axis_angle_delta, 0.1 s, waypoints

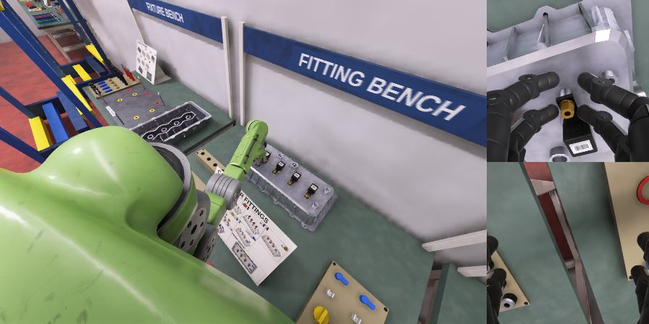R 147 -493 168, 0 0 -100, 42 91 0, 126, tips 18 -74 147, 18 74 147, -18 74 147, -18 -74 147. L 570 318 97, 14 -1 -99, 44 90 5, 16, tips 18 16 147, 18 -16 146, -18 -17 146, -18 18 147. Base. Head 38 53. Camera 90 46 810, 47 37 -80, 61 -79 0

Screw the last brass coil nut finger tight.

right position: 0.0 0.0 0.0; index: 0.0 0.0 0.0; middle: 0.0 0.0 0.0
left position: -0.1 -1.3 0.0; rotation: -0.14 0.02 0.99 42.2; gripper: 1.6; thumb: 0.0 0.0 -0.1; index: 0.0 0.0 0.0; middle: 0.0 -0.1 0.0; ring: 0.0 -0.1 0.0
base: 0.0 0.0 0.0
head: -0.1 0.0
